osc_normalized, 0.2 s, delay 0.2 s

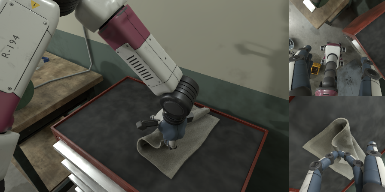R 314 -586 74, 30 4 -95, 95 11 31, 0, tips 0 -6 146, 23 85 142, 0 9 148, -23 85 142. L 458 -48 257, 0 0 -100, 0 -100 0, 126, tips 0 76 145, 23 -74 147, 0 -74 147, -23 -74 147. Camera -103 -486 575, 79 -7 -61, -12 -99 -5

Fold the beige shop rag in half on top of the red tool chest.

[-0.098, 0.007, -0.081, 0.011, -0.037, -0.082, 1.00, 0.000, 0.000, 0.000, 0.000, 0.000, 0.000, 0.000, 0.000, 0.000, 0.000, 0.000, 0.000, 0.000, 0.000, 0.000, 0.000, 0.000, 0.000, -1.00, 0.000, 0.000, 0.000, 0.000, 0.000, 0.000, 0.000, 0.000, 0.000, 0.000, 0.000, 0.000]
